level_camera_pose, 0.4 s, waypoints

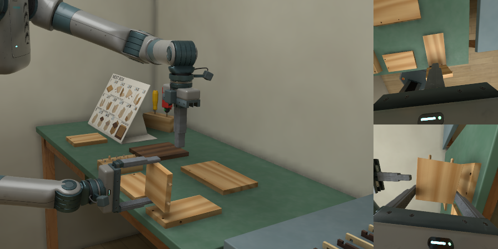R -83 484 1235, 84 1 54, -7 99 8, 119. L -10 372 1247, 0 100 0, 55 0 -84, 0. Base. Camera 599, 1 25 97, 100 -3 0
R479621559584501554493599508119 L498593562500600500555500416000 B500500500

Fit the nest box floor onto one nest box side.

R480617557584501555462574556109 L496592561500600500555500416000
